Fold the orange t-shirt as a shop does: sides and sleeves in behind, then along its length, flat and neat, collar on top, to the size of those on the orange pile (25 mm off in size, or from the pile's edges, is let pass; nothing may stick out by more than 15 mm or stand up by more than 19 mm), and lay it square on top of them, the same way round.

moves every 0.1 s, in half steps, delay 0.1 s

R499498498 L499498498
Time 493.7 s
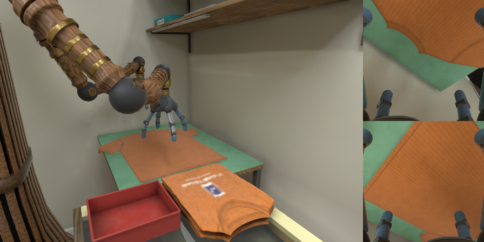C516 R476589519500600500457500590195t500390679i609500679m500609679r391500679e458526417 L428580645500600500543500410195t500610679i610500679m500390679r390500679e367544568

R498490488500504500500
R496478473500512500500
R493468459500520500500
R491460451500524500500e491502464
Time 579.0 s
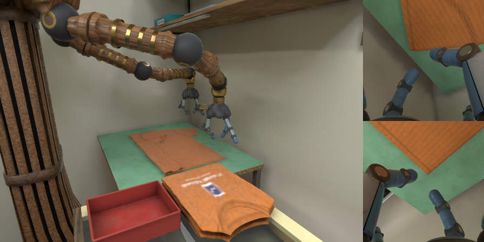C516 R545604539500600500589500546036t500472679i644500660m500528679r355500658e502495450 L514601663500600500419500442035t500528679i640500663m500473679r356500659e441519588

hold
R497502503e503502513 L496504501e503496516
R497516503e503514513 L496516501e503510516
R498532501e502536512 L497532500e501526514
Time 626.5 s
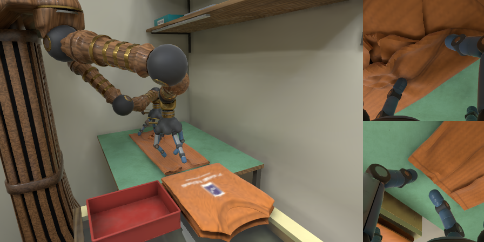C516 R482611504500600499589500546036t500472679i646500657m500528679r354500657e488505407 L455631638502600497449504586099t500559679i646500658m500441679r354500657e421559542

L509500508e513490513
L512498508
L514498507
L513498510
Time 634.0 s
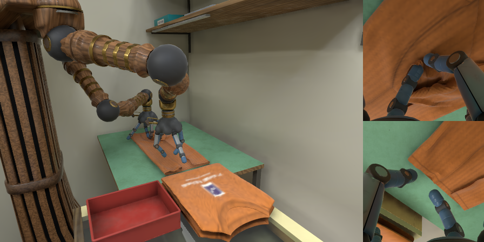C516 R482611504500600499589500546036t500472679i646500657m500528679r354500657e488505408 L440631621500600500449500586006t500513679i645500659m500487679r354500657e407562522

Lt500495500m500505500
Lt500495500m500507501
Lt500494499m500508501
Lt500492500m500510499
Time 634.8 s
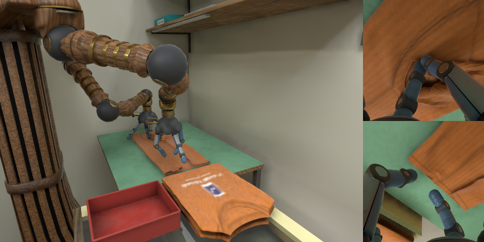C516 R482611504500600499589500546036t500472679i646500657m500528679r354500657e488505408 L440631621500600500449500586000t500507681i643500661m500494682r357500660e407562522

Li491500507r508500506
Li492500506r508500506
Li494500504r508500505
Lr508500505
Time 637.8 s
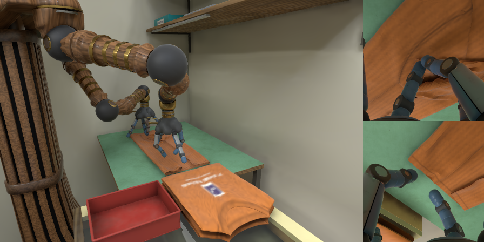C516 R482611504500600499589500546036t500472679i646500657m500528679r354500657e488505408 L436624620500600500449500586000t500508679i633500668m500491681r372500670e407561521

Lm500506496r492500495
Li504500497r498500499
Lr501500500
Lt500498499r498500498
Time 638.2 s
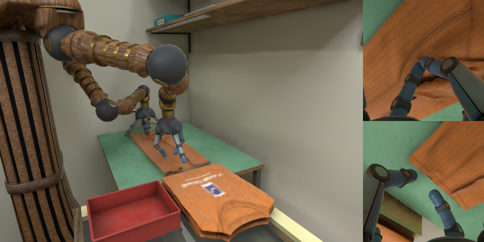C516 R482611504500600499589500546036t500472679i646500657m500528679r354500657e488505408 L436624620500600500449500586000t500506679i641500662m500491681r361500664e407561521

Li501500499r500500499
hold
Lr501500501
Li499500501m500506497r500500501
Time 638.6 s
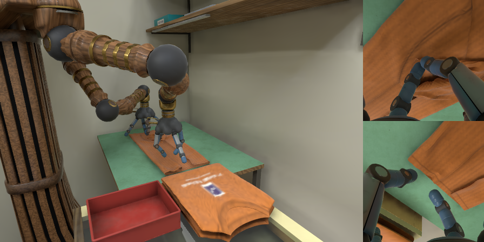C516 R482611504500600499589500546036t500472679i646500657m500528679r354500657e488505408 L436624620500600500449500586000t500506679i642500662m500491681r361500663e407561521

Li498500501
Lt500499499i499500501
Lm500505497r498500498
Li499500501m500505496
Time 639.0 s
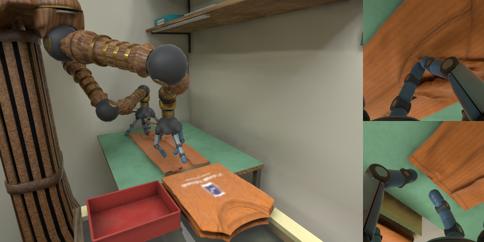C516 R482611504500600499589500546036t500472679i646500657m500528679r354500657e488505408 L436624620500600500449500586000t500507679i641500662m500491681r361500664e407561521

Lt500498498i500500499m500506496r498500498
Li499500500r503500502
Lt500503500i502500498m500502498r502500502
Lt500516502i504500497m500488500r498500498
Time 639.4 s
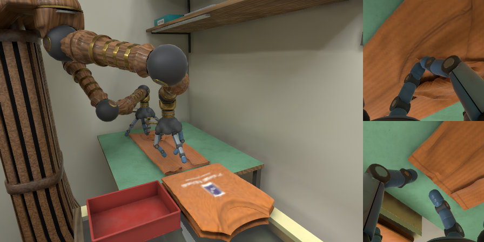C516 R482611504500600499589500546036t500472679i646500657m500528679r354500657e488505408 L436624620500600500449500586000t500507678i640500662m500491680r361500663e407561521

Lt500526501i506500496m500472502r494500495
Lm500474500r494500495
Lt500515499i502500498
Lt500506500
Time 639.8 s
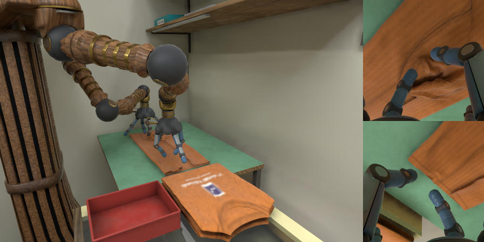C516 R482611504500600499589500546036t500472679i646500657m500528679r354500657e488505408 L436624620500600500449500586047t500533679i645500659m500466679r354500658e407561521

Li502500498m500498500
Li504500496
hold
Lt500499500m500501500
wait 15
L505500509
L515500519e518496519
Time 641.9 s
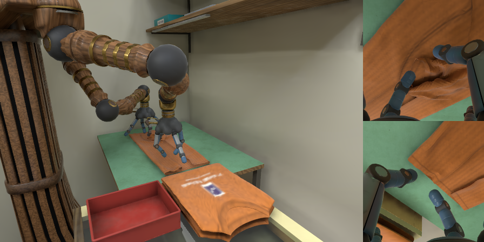C516 R482611504500600499589500546036t500472679i646500657m500528679r354500657e488505408 L436624620500600500449500586050t500535679i643500660m500465679r354500658e407561522

L519502523e522496523
L519504523e519498523
L515508521
L511508517
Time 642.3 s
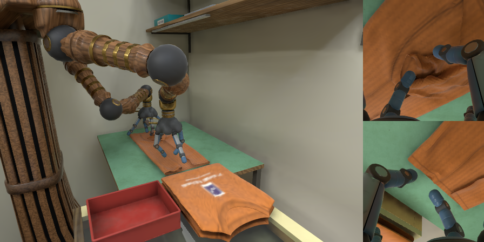C516 R482611505500600499589500546036t500472679i646500657m500528679r354500657e488505408 L441625625500600500449500586050t500535679i643500660m500465679r354500658e411561527

L507512512
L505518506
L501522504
L498522501
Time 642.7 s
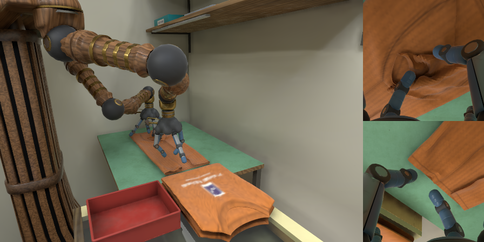C516 R482611504500600499589500546036t500472679i646500657m500528679r354500657e488505408 L443629627500600500449500586050t500535679i643500660m500465679r354500658e411562529

L498514501
L498504501
hold
hold
Lt500494500i503500497m500505500
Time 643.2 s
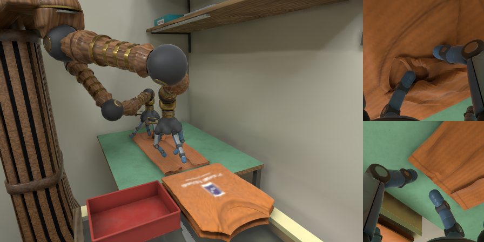C516 R482611504500600499589500546036t500472679i646500657m500528679r354500657e488505408 L443631627500600500449500586050t500535679i643500660m500465679r354500658e411563529

hold
Lt500494500m500505500
Lt500494500i503500497m500505500
Lt500494500m500505500
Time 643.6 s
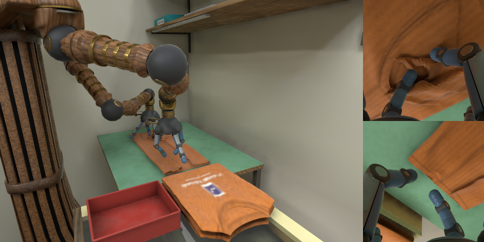C516 R482611504500600499589500546036t500472679i646500657m500528679r354500657e488505408 L443631627500600500449500586037t500527679i642500661m500471679r354500658e411563529

Lt500494500m500505500
Lt500494500m500506500
Lt500494500m500506500
Lt500494500m500506500
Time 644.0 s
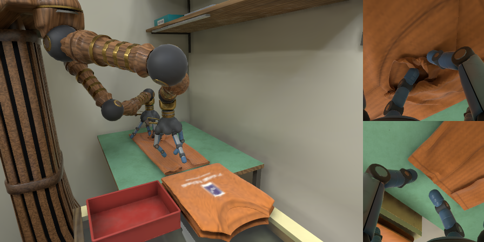C516 R482611504500600499589500546036t500472679i646500657m500528679r354500657e488505408 L443631627500600500449500586023t500520679i642500661m500477679r354500658e411563529

Lt500494499m500506499
Lt500494499m500506499
Lt500494500m500506500
Lt500495500m500505500
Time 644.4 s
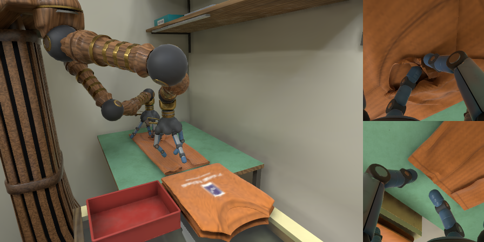C516 R482611504500600499589500546036t500472679i646500657m500528679r354500657e488505408 L443631627500600500449500586009t500512679i642500661m500483679r354500658e411563529

Lt500495500m500506500
Lt500494499m500506499
Lt500494500m500507499
Lt500494501m500507499
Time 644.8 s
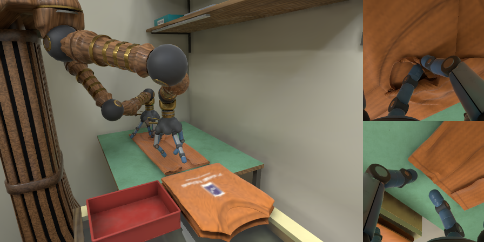C516 R482611504500600499589500546036t500472679i646500657m500528679r354500657e488505408 L443631627500600500449500586001t500508680i642500661m500487681r354500658e411563529

Lt500493500m500506499
Lt500490494i503500497m500514492r501500501
Lt500483491i499500501m500524486r505500504
Lt500478488i495500504m500531481r509500508
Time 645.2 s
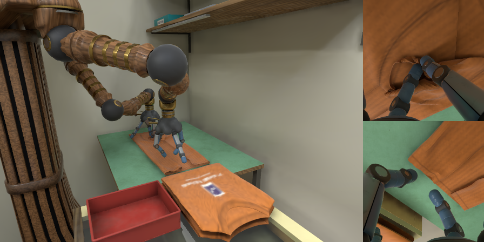C516 R482611504500600499589500546036t500472679i646500657m500528679r354500657e488505408 L443631627500600500449500586000t500506682i641500662m500486682r356500659e411563529

Li493500505
Li492500506r508500506
Li492500506r508500506
Li492500505r508500506
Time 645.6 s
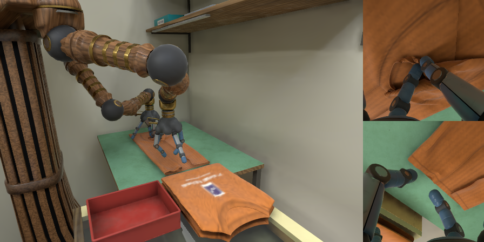C516 R482611504500600499589500546036t500472679i646500657m500528679r354500657e488505408 L443631627500600500449500586000t500505681i633500669m500486682r366500667e411563529

Li496500503m500531480r508500505
Lr503500502
Li498500501r501500500
Li500500499r502500501
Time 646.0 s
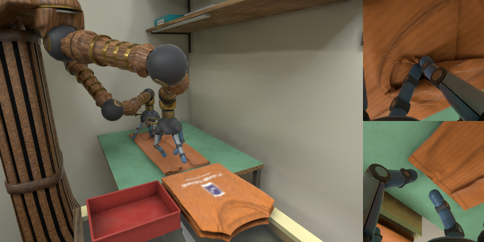C516 R482611504500600499589500546036t500472679i646500657m500528679r354500657e488505408 L443631627500600500449500586000t500505681i628500672m500486682r372500672e411563529

Li501500499
Lr505500503
hold
hold
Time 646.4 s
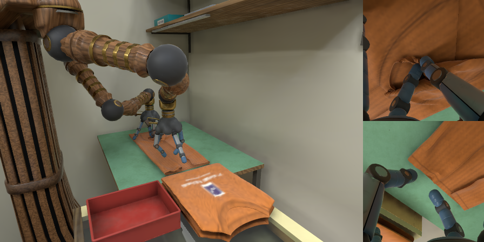C516 R482611504500600499589500546036t500472679i646500657m500528679r354500657e488505408 L443631627500600500449500586000t500505681i624500674m500486682r377500675e411563529

hold
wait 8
L493496501
L489492499
L485490497
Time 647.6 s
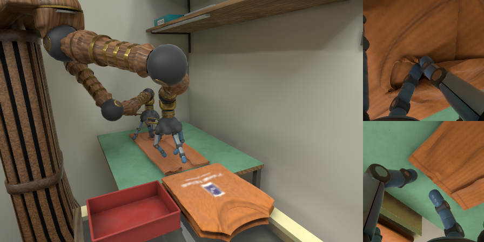C516 R482611504500600499589500546036t500472679i646500657m500528679r354500657e488505408 L442630627500600500449500586000t500505681i624500674m500486682r377500675e410563528

L483488498
L480486498e502494496
L480486498e503494495
L483486498
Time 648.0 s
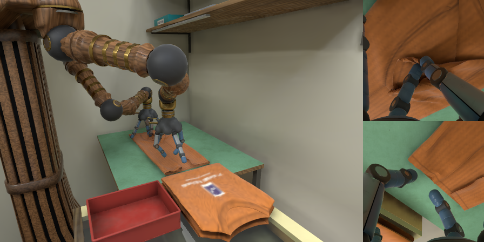C516 R482611504500600499589500546036t500472679i646500657m500528679r354500657e488505408 L438627626500600500449500586000t500505681i624500674m500486682r378500675e410562527

L483488498
L484488500
L486490499
hold
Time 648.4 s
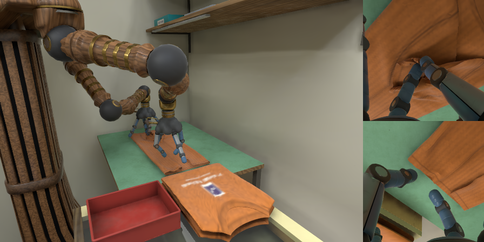C516 R482611504500600499589500546036t500472679i646500657m500528679r354500657e488505408 L436625626500600500449500586000t500505681i624500674m500486682r378500675e409562526

L496498501
hold
hold
hold
hold
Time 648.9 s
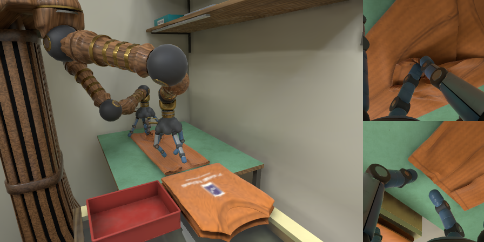C516 R482611504500600499589500546036t500472679i646500657m500528679r354500657e488505408 L436625626500600500449500586000t500505681i624500674m500486682r378500675e409562526

hold
L501502504
L505506509
L506508513
L507508515
L507510515
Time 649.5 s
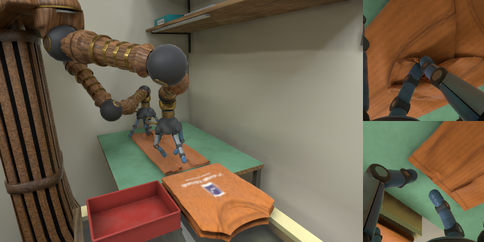C516 R482611504500600499589500546036t500472679i646500657m500528679r354500657e488505408 L437627628500600500449500586000t500505681i624500674m500486682r378500675e410563529

L507510515
L507510515
L507510515
L509508514
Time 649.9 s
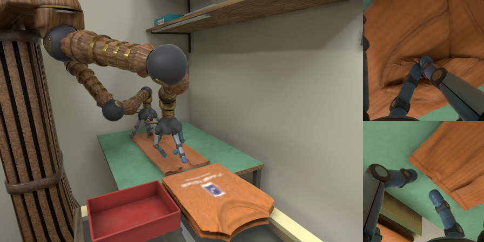C516 R482611504500600499589500546036t500472679i646500657m500528679r354500657e488505408 L439629631500600500449500586000t500505681i624500674m500486682r378500675e411564532

L506506511e510496510
hold
L498500501
hold
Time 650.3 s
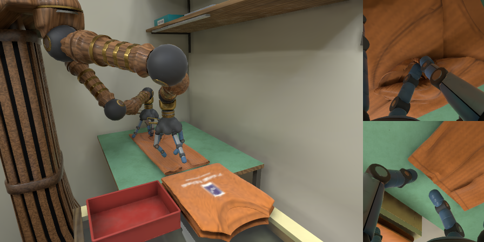C516 R482611504500600499589500546036t500472679i646500657m500528679r354500657e488505407 L441630633500600500449500586000t500505681i624500674m500486682r378500675e413563533

hold
Lt500482490i507500496m500528482r498500499
Lt500495496i509500494m500514490r489500493
Lt500511499i516500489m500497495r487500491
Lt500512496m500492497r481500486
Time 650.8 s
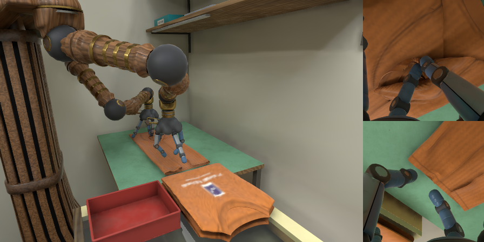C516 R482611504500600499589500546036t500472679i646500657m500528679r354500657e488505408 L441630633500600500449500586001t500507681i630500670m500487680r369500669e413563533

Lt500518497m501490498r487500490
Lt500511499m500491501r490500492
Lt500505501i505500496m500497501
Li505500496
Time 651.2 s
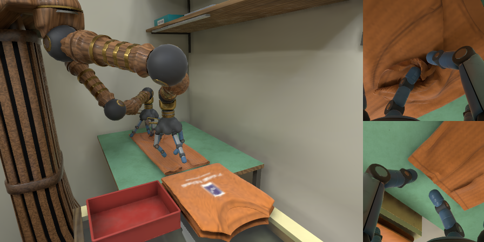C516 R482611504500600499589500546036t500472679i646500657m500528679r354500657e488505408 L441630633500600500449500586026t500523678i638500664m500477678r355500659e413563533

Li505500496
Li505500495
hold
Li504500496
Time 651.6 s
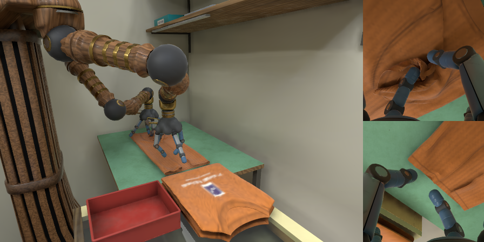C516 R482611504500600499589500546036t500472679i646500657m500528679r354500657e488505408 L441630633500600500449500586025t500523679i642500661m500478679r354500658e413563533

Li503500497
Li503500497
hold
Li503500497
Li506500495
hold
Li505500496
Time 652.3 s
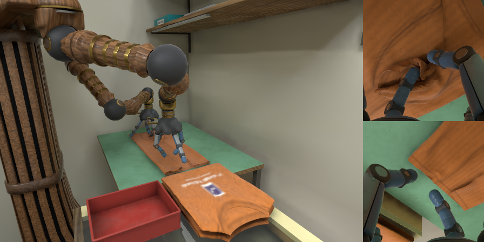C516 R482611504500600499589500546036t500472679i646500657m500528679r354500657e488505408 L441630633500600500449500586025t500523679i642500662m500478679r354500658e413563533

L496492501t500505500i503500497m500495500
L496480501t500510500m500490500
L496472498
L495474494500498500500t500505500
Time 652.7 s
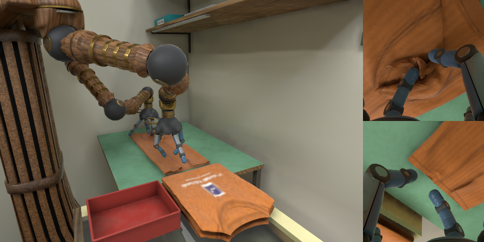C516 R482611504500600499589500546036t500472679i646500657m500528679r354500657e488505408 L440627633500600500449500586038t500530679i646500658m500472679r354500658e413563533

L495478491500492500500
L494482489500486500500
L491486486500484500500
L490488482500482500500e508480481
